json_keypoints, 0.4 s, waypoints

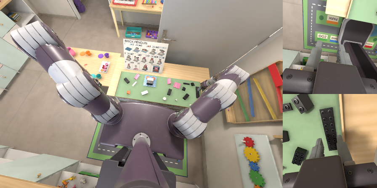R 445 -492 72, 0 1 -100, 2 -100 -1, 31. L 232 387 209, 0 0 -100, 0 -100 0, 36. Base. Camera -3 8 895, 36 6 -93, 16 -99 0
{"right": {"points": [445.1, -493.0, 192.3, 444.8, -466.6, 72.5, 445.7, -518.1, 72.2]}, "left": {"points": [232.6, 387.7, 328.9, 232.0, 359.7, 209.0, 232.3, 415.3, 208.9]}, "base": [0.0, 0.0, 0.000]}

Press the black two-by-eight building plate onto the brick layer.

{"right": {"points": [444.9, -493.3, 182.9, 444.6, -466.9, 63.0, 445.6, -518.3, 62.7]}, "left": {"points": [231.9, 387.0, 328.9, 231.7, 359.7, 208.8, 232.4, 415.3, 209.0]}, "base": [0.0, -0.5, 0.000]}
